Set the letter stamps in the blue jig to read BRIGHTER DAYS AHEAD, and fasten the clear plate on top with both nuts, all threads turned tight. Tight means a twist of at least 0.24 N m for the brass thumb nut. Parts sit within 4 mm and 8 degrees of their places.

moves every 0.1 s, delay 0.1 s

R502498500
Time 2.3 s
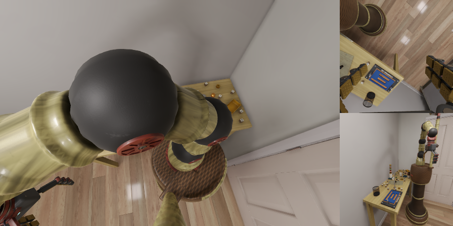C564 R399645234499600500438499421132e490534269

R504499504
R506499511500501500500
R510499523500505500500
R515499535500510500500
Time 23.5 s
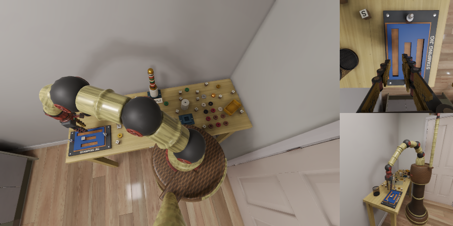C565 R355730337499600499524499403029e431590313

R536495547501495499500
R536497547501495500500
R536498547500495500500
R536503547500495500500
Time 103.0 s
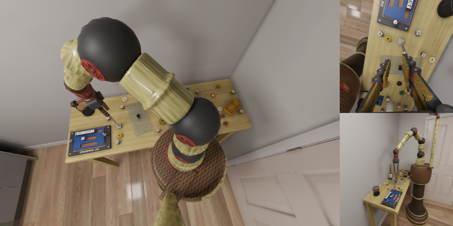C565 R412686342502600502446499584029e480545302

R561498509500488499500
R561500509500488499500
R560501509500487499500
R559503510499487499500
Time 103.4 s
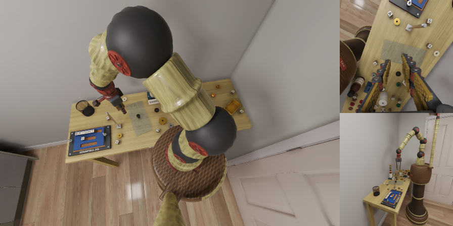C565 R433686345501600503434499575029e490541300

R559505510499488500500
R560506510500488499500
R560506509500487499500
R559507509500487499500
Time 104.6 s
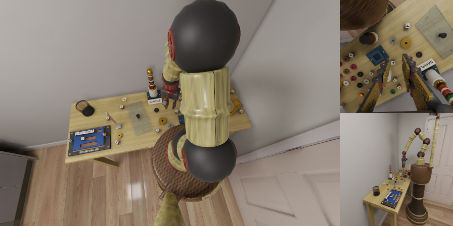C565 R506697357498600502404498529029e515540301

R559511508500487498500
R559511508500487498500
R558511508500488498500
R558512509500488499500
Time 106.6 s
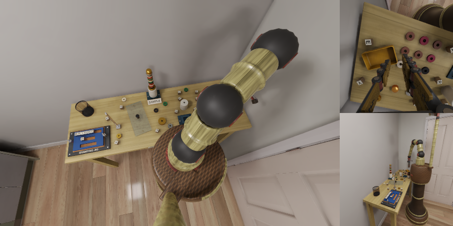C565 R620726374498600500414498449029e576576331

R552524506500500499500
R544529505
R529533503
R514533502
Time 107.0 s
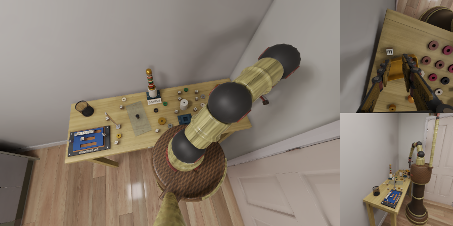C565 R640737376498600499414498448029e587591334

R504525500
R499515500
R498505500
hold
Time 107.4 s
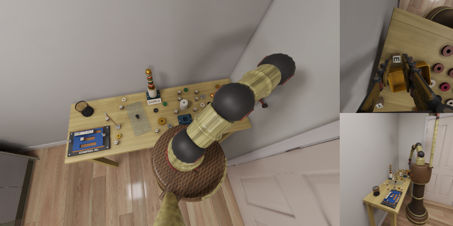C565 R642746376499600499414499448029e589597335

hold
hold
hold
R498499499
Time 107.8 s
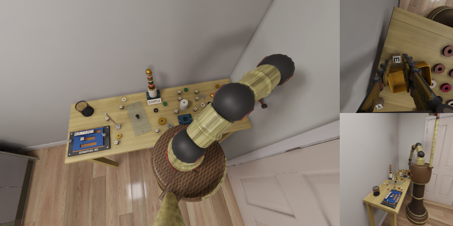C565 R643746376499600500414499448029e589597335

R496499499
hold
hold
hold
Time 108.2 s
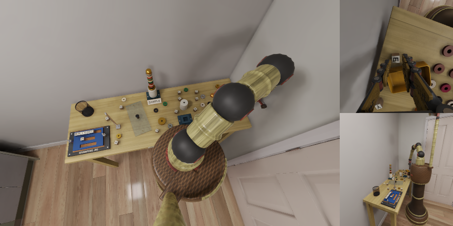C565 R642747376499600500414499448029e589597335

R499504500
R499511501
R499515501
R499515501
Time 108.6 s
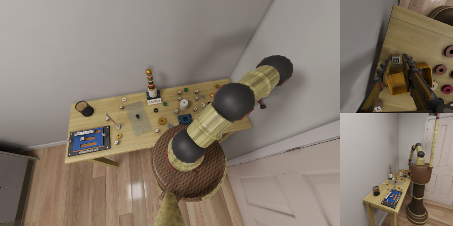C565 R642751377499600499414499448029e590600336

R499511500
R498508499
hold
R498500499
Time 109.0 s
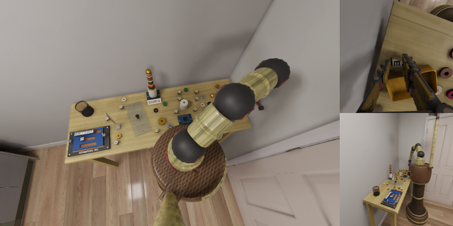C565 R642755377499600499414499448029e591603336

hold
R499499500500500500485
hold
hold
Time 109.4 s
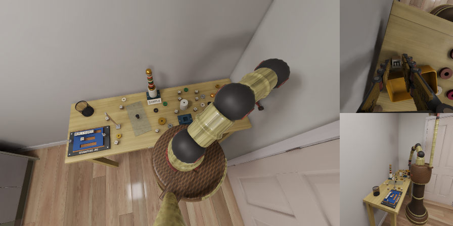C565 R642755377499600500414499448029e591604337

R498498499
hold
hold
hold
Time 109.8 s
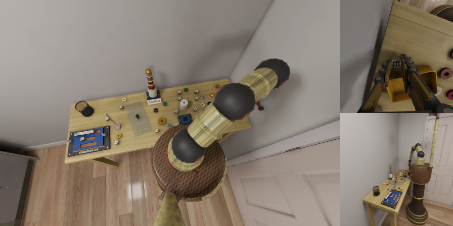C565 R642755377499600500414499448022e591604337

hold
hold
hold
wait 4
R498490499
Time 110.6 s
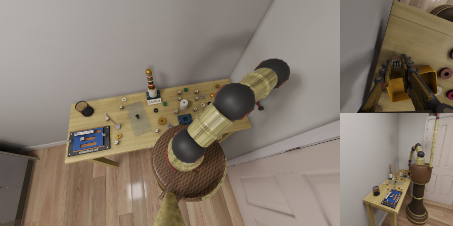C565 R642755377499600500414499448021e591604337

R497480499
R493465500
R484456500
R469459499
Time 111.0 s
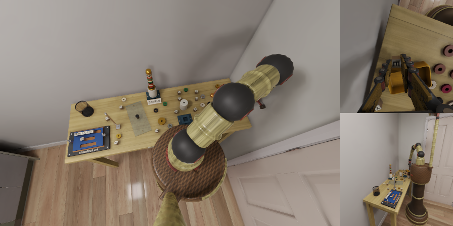C565 R639743376500600500414500448021e586593334

R453470498
R443482497
R441487497
R440491496
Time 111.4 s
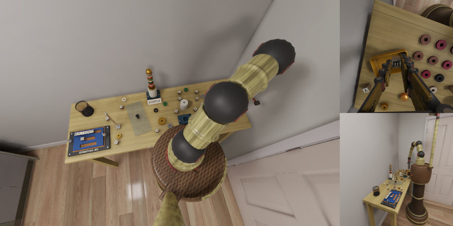C565 R619734376500600500414500448021e575580334

R441491495500501501500
R441490494500505501500
R441490493500509501500
R441491492500512501500
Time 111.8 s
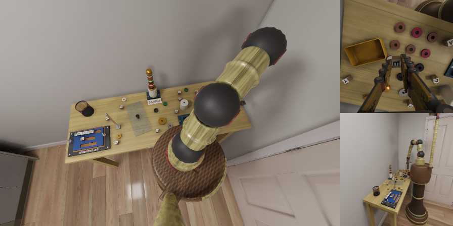C565 R598731374500600500412500452021e566573334

R442490492500514501500
R442490491500515501500
R442490491500515501500
R442491489500515501500
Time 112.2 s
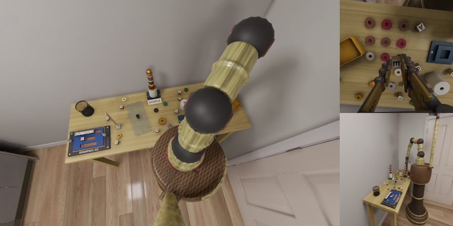C565 R572728371500600500404500473021e549564333

R442491489500516501500
R443491488500516501500
R443491487500515501500
R443491486500515501500
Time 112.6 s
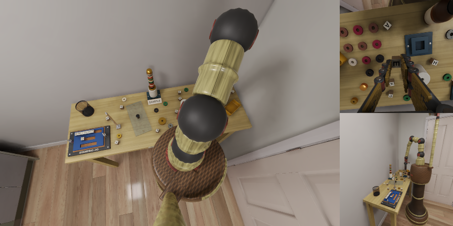C565 R548724367501600501400501495021e535558330

R443490486500515501500
R443490486500515502500
R444491485500515502500
R444491485500516501500
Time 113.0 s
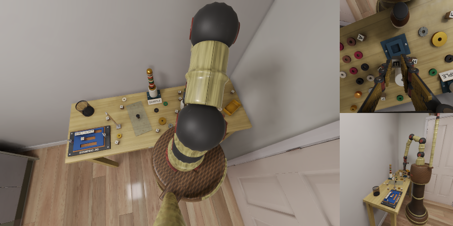C565 R525721361500600501401500516021e522554327

R444491484500516501500
R444491483499515501500
R444491482499515502500
R444490483500515502500
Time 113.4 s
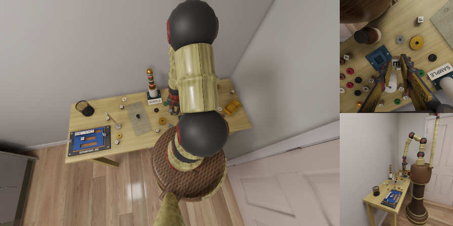C565 R502718355501600500407501537021e509550322

R444490483500515501500
R444491482500515501500
R444491481500515501500
R444491481500516502500
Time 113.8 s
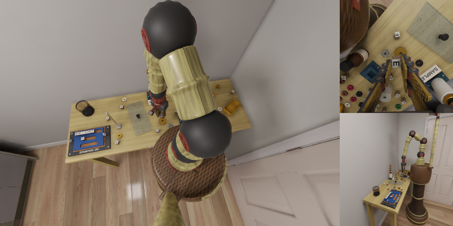C565 R480715348501600501417500556021e497548315

R444491480499516502500
R445491480499515502500
R445491480499515501500
R445492481500515501500
